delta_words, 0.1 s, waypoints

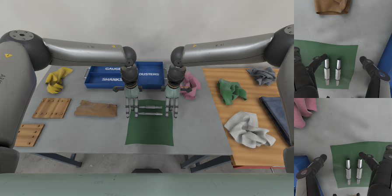R 131 608 407, 1 100 0, -2 0 -100, 85, tips 0 -53 145, 23 102 129, 0 50 147, -23 99 132. L -78 612 409, 1 100 -1, 2 1 100, 85, tips 0 54 145, 23 -103 129, 0 -48 147, -23 -103 129. Base. Head 0 54. Camera 665, 0 82 58, 100 0 0

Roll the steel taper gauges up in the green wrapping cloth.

R left 2 down 5 away 1 ccw 1 close 14t500509500i500500500m500494500r500503497 L left 4 down 5 away 3 ccw 1 close 13t500491500i500500500m500506500r500500500 B500500500 E499500
